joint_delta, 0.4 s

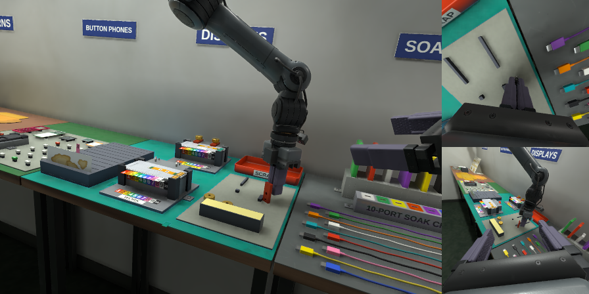R joints -66 48 -24 143 9 6 154, 173 -89 250, 69 68 -26, 72 -58 38, 94. L joints 71 13 -113 79 -61 -13 -66, 438 62 37, 0 1 -100, -68 -73 -1, 7. Torso joints 592. Base. Camera -270 28 316, 93 26 -25, 29 -95 10

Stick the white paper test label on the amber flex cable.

L503501502503496502501501 B500500500
